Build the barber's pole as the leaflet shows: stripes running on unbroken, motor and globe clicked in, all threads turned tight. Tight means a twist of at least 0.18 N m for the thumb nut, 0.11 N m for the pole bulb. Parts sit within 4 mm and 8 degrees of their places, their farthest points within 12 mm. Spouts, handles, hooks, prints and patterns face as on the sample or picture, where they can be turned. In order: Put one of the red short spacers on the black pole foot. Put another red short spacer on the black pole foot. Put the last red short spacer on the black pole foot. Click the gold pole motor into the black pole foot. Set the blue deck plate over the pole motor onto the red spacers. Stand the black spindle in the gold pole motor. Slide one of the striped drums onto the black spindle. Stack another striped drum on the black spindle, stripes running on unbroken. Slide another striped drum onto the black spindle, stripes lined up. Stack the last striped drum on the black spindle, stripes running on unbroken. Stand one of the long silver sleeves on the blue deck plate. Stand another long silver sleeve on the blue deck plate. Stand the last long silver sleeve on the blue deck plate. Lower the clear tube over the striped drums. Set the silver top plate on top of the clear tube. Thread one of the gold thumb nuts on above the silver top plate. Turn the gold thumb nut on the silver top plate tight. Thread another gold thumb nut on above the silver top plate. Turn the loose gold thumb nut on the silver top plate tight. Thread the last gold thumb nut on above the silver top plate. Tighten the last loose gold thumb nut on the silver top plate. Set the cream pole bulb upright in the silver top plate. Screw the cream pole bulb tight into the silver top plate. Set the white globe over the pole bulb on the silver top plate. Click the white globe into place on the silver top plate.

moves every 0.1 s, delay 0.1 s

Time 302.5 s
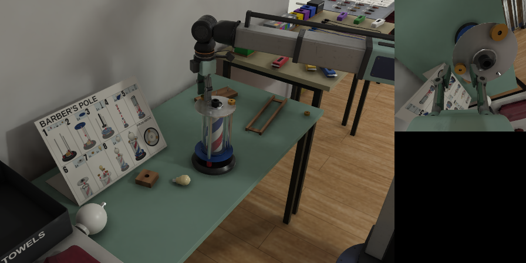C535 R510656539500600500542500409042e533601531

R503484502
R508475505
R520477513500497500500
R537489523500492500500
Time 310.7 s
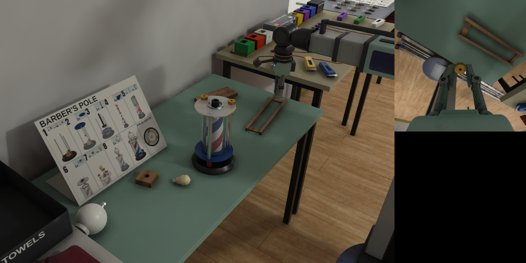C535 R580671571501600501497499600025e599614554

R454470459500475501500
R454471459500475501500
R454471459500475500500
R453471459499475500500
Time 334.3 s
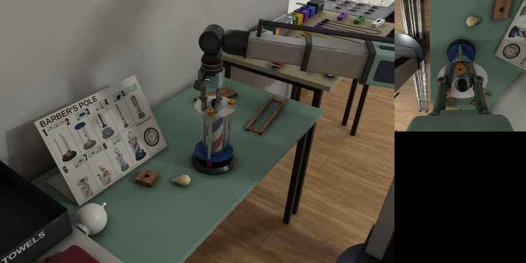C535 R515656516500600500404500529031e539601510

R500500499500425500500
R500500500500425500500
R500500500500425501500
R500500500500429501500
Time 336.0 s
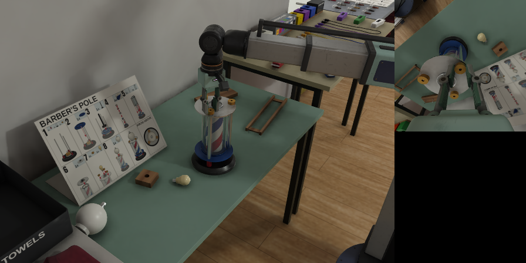C535 R515656515500600500405500470025e539601510

R500500500500575500500
R500500500500575500500
R500500500500575500500
R500500500500575500500
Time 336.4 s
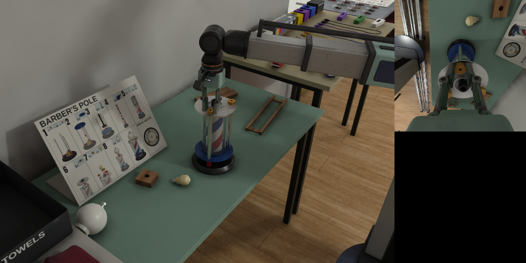C535 R515656515500600500414500550025e539601509

R499500500499575500500
R499500500499575500500
R499500500499575500500
R499500500499575500500
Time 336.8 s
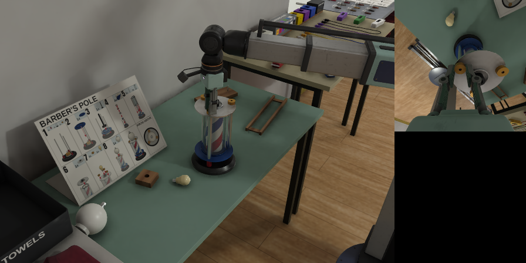C535 R515656515500600500480500598025e539601509

R499500501499575500500
R499500501499575500500
R499500501499575500500
R499500501500575500500
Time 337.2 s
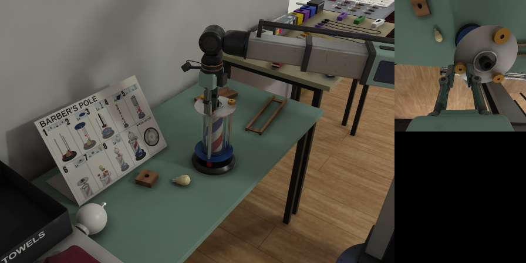C535 R515656515500600500559500581025e539601509

R499500501500575501500
R500500501500575501500
R500500501500575500500
R500500501500575500500
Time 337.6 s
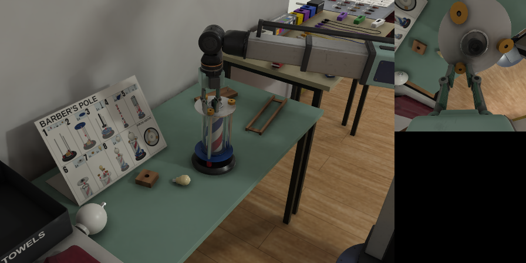C535 R515656515500600500599500511025e539601509

R500500501500575500500
R500500501500575500500
R500500501500576500500
R500500501500576500500
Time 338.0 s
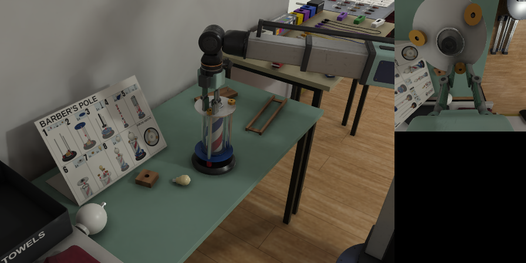C535 R515656515500600499574500433025e539601510

R500500501500572500500
R500500501500552500500
hold
hold
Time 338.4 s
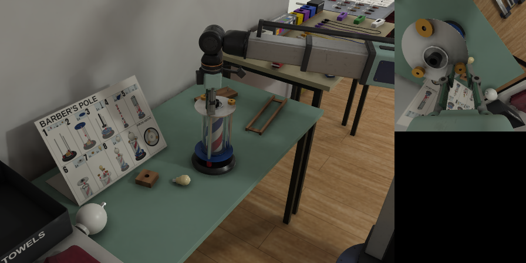C535 R515656515500600500506500400025e539601510

hold
hold
hold
R500500500500490500510
R500500500500476500506
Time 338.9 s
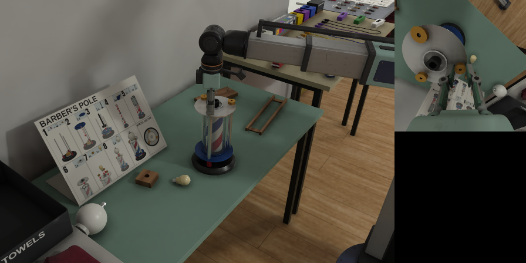C535 R515656515500600500497500400025e539601510

R500500500500456500500
R500500501500441500500
R500500500500431500500
R500500500500427500500
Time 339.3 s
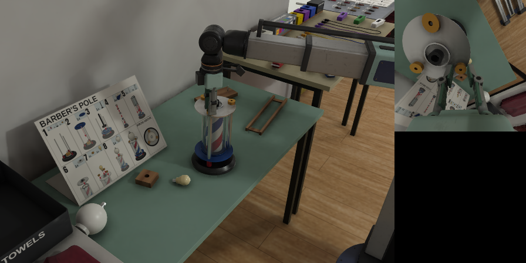C535 R515656515500600499534500406031e539601510

R500500500500425500500
R500500500500425500500
R500500500500425500500
R500500500500425501500
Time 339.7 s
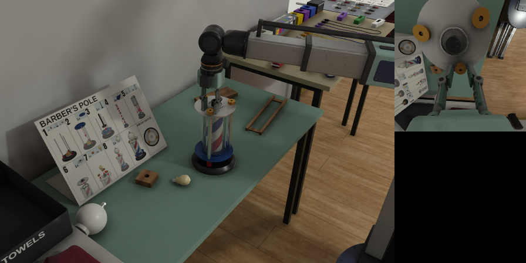C535 R515656515500600499592500461031e539601510

R500500500500425501500
R500500500500425501500
R500500500500425500500
R500500500501429500500
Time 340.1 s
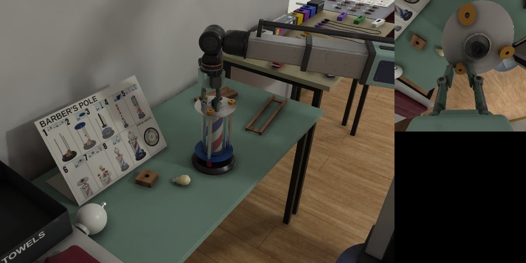C535 R515656515500600499591501542031e539601510

R500500500501448500500
R500500500500471500500
hold
hold
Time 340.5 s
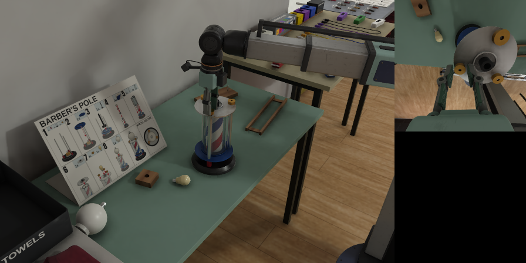C535 R515656515500600500547500588031e539601510

hold
hold
R500500500500523500481
R500500500500546500500
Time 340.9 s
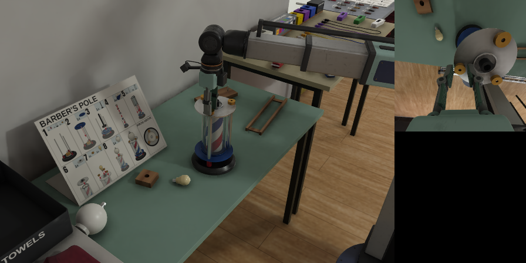C535 R515656516500600499545501589031e539601510

R500500500500566500500
R500500500500569500500
R500500500500552500500
R500500500500530500500
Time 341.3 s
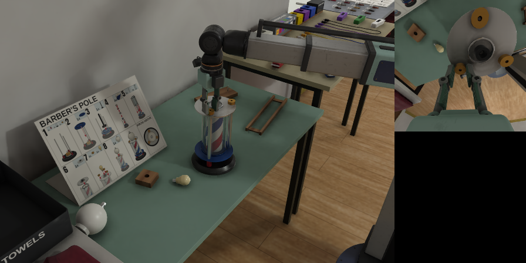C535 R515656515500600500590500543026e539601510

hold
hold
hold
hold
R500500500500511500500
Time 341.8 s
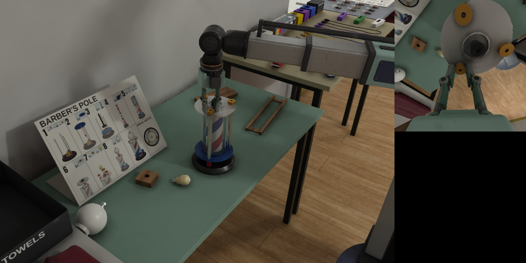C535 R515656516500600500596500527025e539601510

R500500500500523500500
R500500500500542500500
R500500499500557500500
R500500499500568500500
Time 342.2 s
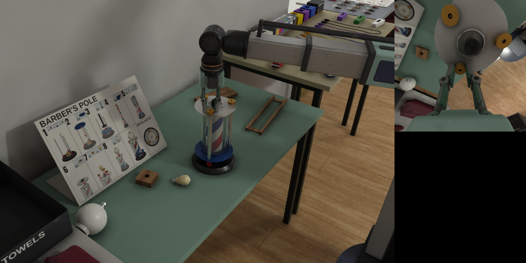C535 R515656516500600500600500500024e539601510

R500500499500571500500
R500500500500554500500
hold
R500500501500513500500
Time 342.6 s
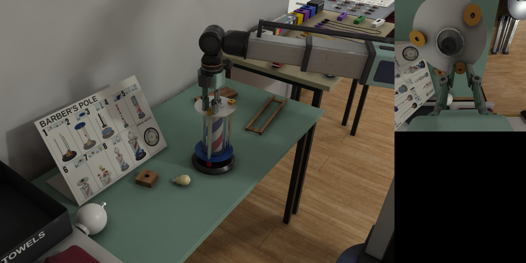C535 R515656515500600500578500437025e539601509

hold
hold
hold
R500500500500506500500
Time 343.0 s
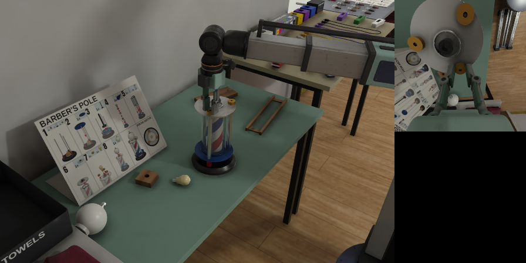C535 R515656515500600500574500432024e539601509

R500500500500515500500
R500500500500534500500
R499500500500549500500
R499500500500544500500
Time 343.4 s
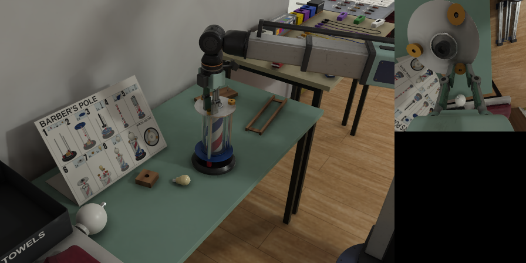C535 R515656515500600500559500419025e539601509

hold
hold
hold
hold
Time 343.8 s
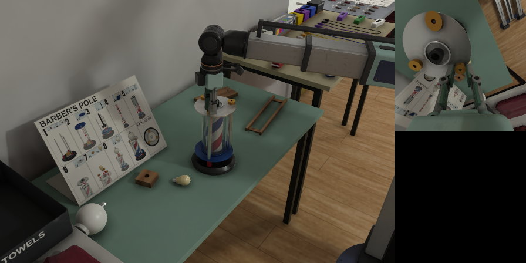C535 R515656515500600500532500405025e539601509

hold
R500500500500502500510
R500500500500502500507
hold
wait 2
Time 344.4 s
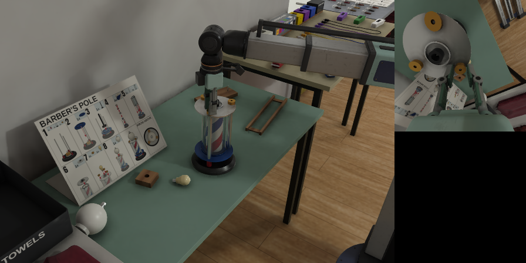C535 R515656515500600500530500405032e539601509

hold
R500500500500499500500
R500500500500496500500
R500500500500483500500
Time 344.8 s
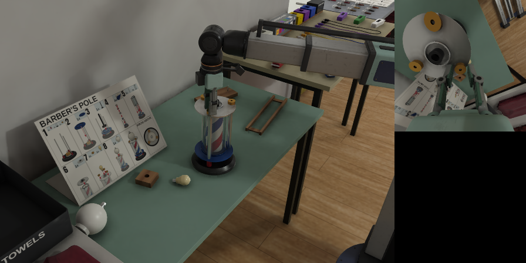C535 R515656515500600500530500405032e539601509

R500500500500462500500
R500500500500442500500
R500500500500431500500
R500500500500426500500
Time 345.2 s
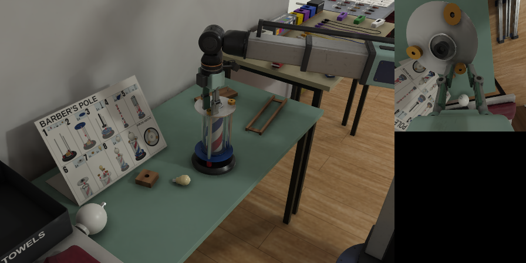C535 R515656515500600500567500425032e539601509

R500500500500425500500
R500500500500425500500
R500500500500425500500
R500500500500425500500
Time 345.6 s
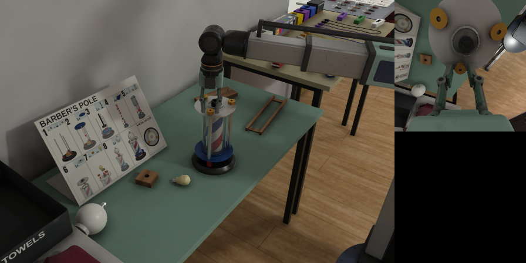C535 R515656515500600500600500499032e539601509

R500500500500425500500
R500500500500425500500
R500500500500425500500
R500500500500425500500
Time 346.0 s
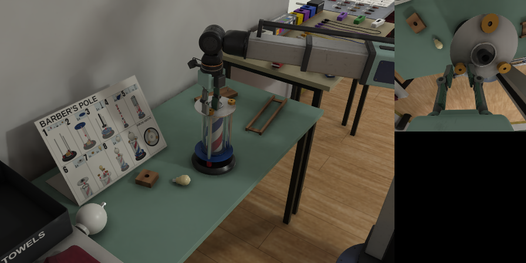C535 R515656515500600500568500574032e539601509

R500500500500425500500
R500501500500425500500
R500501500500425500500
R500500500500425500500
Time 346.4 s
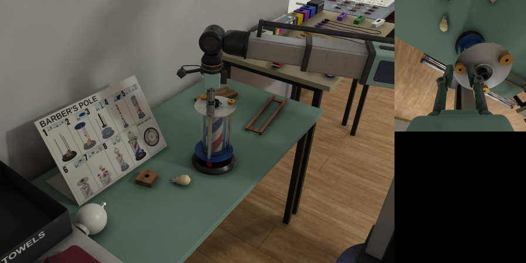C535 R515656515500600500491500600032e539601509

R500500500500425500500
R500500500500425500500
R500500500500425500500
R500500500500425500500
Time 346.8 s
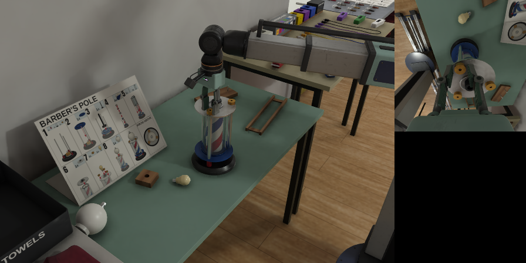C535 R515656515500600500420500560032e539601510

R500500500500425500500
R500500500500438500500
R500500500500460500500
hold
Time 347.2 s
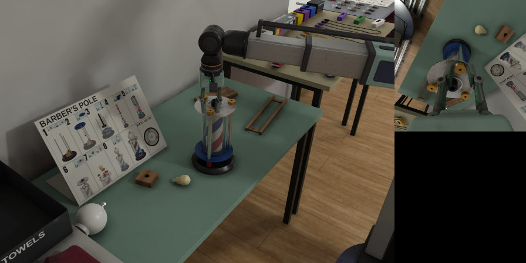C535 R515656515500600500401500486032e539601510

hold
hold
hold
R500495500500500501526
R500488500
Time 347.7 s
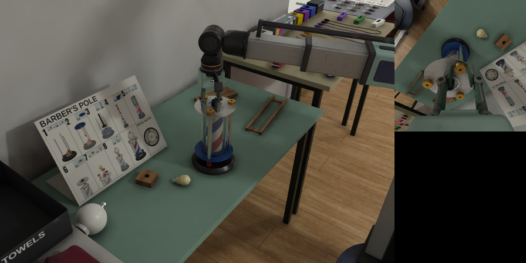C535 R515656515500600500403500477032e539601510

R499477497
R498469491501499500500
R494474478504494501500
R491487465508488502500
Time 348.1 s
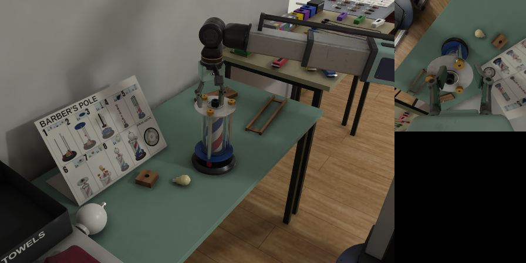C535 R514649514500600500403500476058e539596509

R490503460511483504500
R490513461512481505500
R492522468512480506500
R493529474512480507500
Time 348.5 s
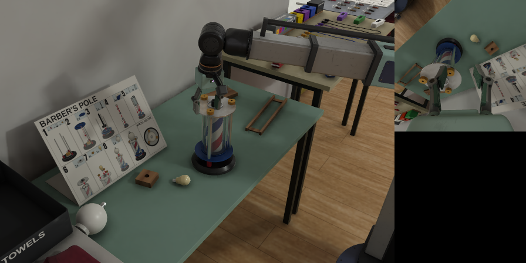C535 R511649502495599511409500459058e538595494

R494535481512479507500
R495538486512479508500
R496539491511479509500
R497540494511480510500
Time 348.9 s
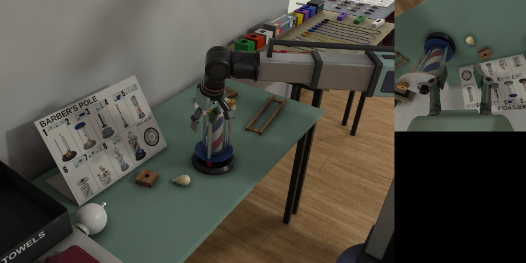C535 R509661496483596522421500439058e542605482

R499541496510480511500
R499541497510479511500
R499541499509479511500
R499540500508479512500
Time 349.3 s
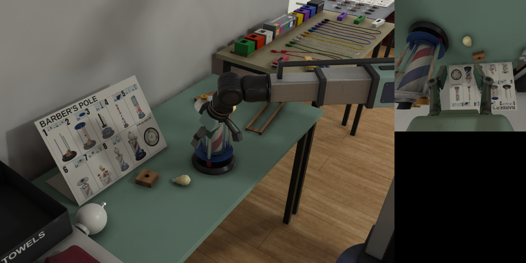C535 R508674494467590527437500423058e551619478

R498541500507479512500
R498541500506479513500
R498541500506480513500
R497541500505480513500
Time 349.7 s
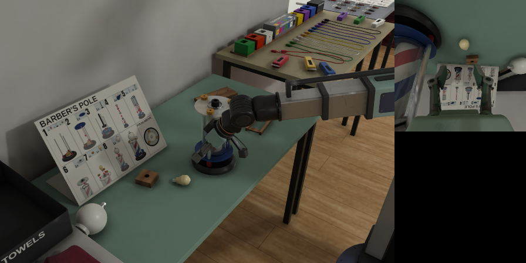C535 R507687494449582525457500410058e560634479

R495542500504483512500
R493542501503486510500
R492536501501491506500
R493526501
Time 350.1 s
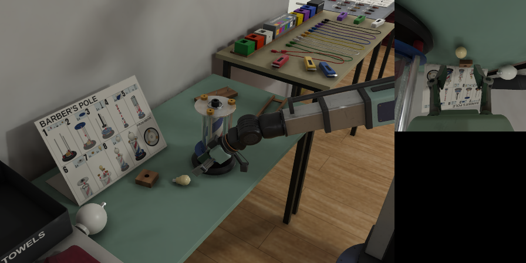C535 R506701495435574518474500403058e566650482

R495515501
hold
hold
hold
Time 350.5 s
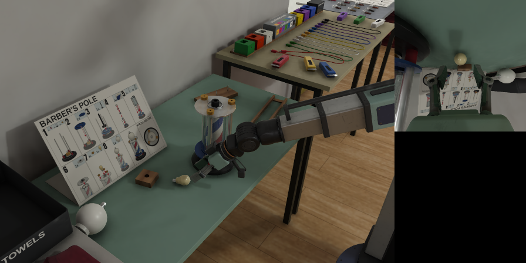C535 R504706495433573516477500403058e566656484

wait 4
R497503500
R493507501
R487514503
R482520504500500499500
R481521504
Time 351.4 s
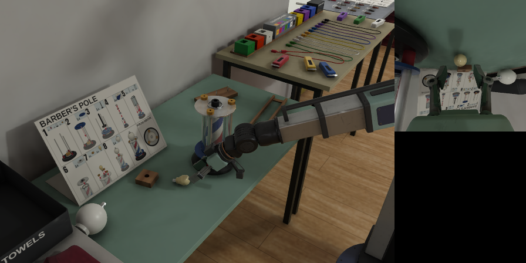C535 R502708495433573516477500403058e564658484

R482519504
R486515503
R490511502
R494507501
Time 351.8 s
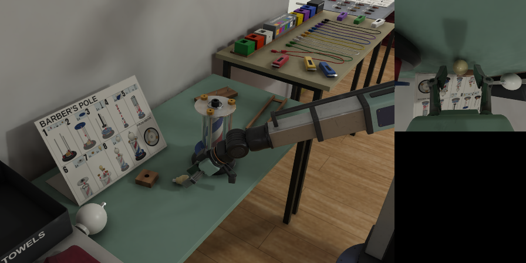C535 R497714497434573516477500403058e557664485

hold
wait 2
R500500500500500500473
hold
hold
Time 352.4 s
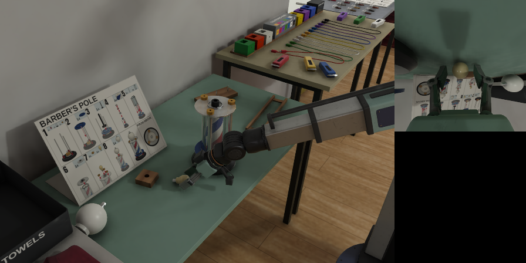C535 R495716497434573516477500403058e556665486

hold
hold
hold
hold
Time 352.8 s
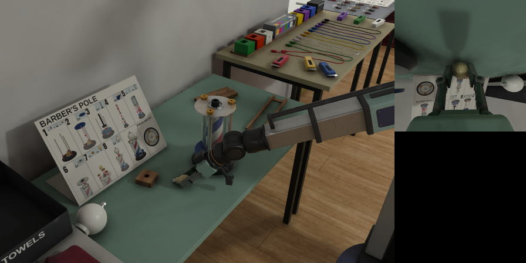C535 R495716497434573516477500403034e556665486

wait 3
R500499500
R500494500
R500487500
R500472500500501498500
R500459500499503496500
R501451501498508492500
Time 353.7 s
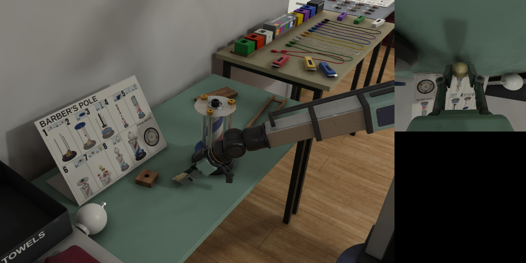C535 R495713497434574516477500403034e556662486

R501449501497513488500
R501451501495516485500
R501453500494518484500
R501454500493518484500
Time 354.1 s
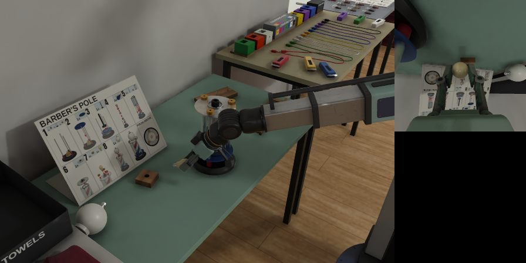C535 R495697497445581520466500406034e551645484

R502455500493518484500
R502455500492518484500
R502455500491518485500
R501454499490518486500
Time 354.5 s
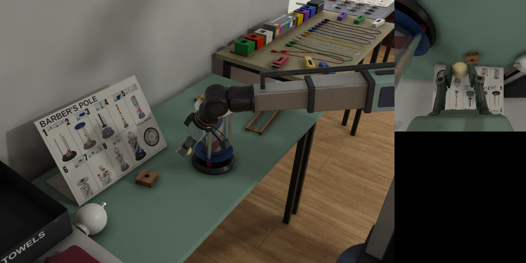C535 R496682497465591522448500415034e541627483

R501454499489518486500
R501454499488518486500
R501455500488518487500
R502455500487518487500
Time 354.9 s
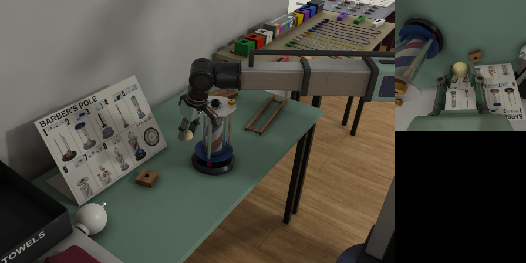C535 R496667497483597515431500427034e531612486

R503455502487518488500
R505455505486518489500
R507457510485518490500
R511460516485518491500
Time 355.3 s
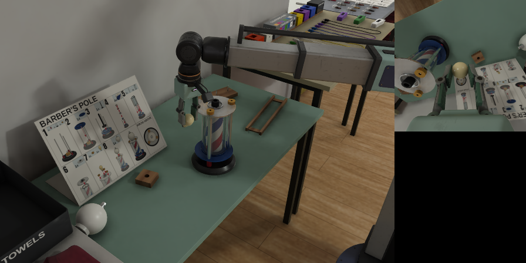C535 R497652497498600503418500443034e523597493

R515466522484518491500
R519472528484518492500
R522480532483518493500
R523487535483518494500
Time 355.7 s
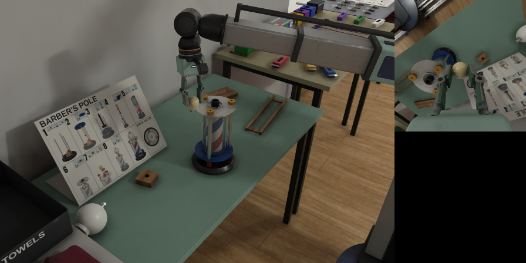C535 R502640503506599484408500461034e522588507

R524493537483517494500
R524498538483517495500
R524502539483517496500
R525506540486515497500
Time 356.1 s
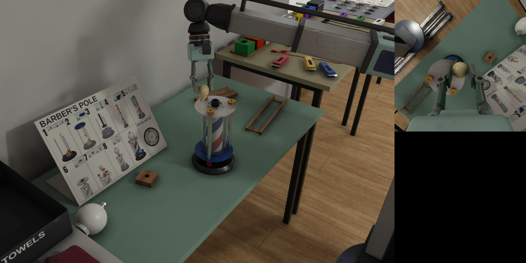C535 R509637515507593464402500480034e529587527

R525509539489511498500
R520512531494507499500
R513513521
R506510510
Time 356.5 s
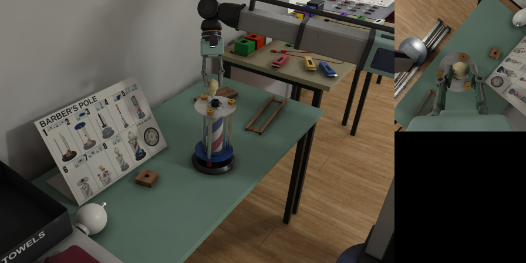C535 R518639527503587451400500494034e538593544

hold
hold
hold
hold
